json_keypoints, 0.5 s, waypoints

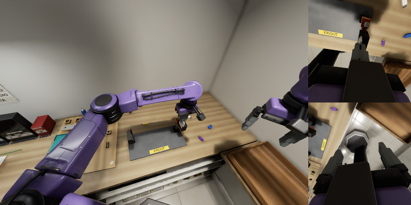R 407 -288 357, 0 0 -100, -34 -94 0, 94. L 530 -45 199, 4 2 -100, 48 -88 1, 3. Base. Camera 130 19 684, 71 17 -69, 23 -97 0
{"right": {"points": [406.1, -288.3, 477.1, 426.0, -234.9, 357.1, 387.1, -342.1, 357.1]}, "left": {"points": [525.1, -46.9, 319.3, 535.9, -55.1, 199.5, 525.0, -35.2, 199.3]}, "base": [0.0, 0.0, 0.000]}

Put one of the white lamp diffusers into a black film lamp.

{"right": {"points": [406.2, -288.0, 477.1, 426.1, -234.6, 357.1, 387.2, -341.8, 357.1]}, "left": {"points": [525.6, -46.8, 306.3, 535.8, -53.8, 186.5, 526.1, -36.3, 186.4]}}
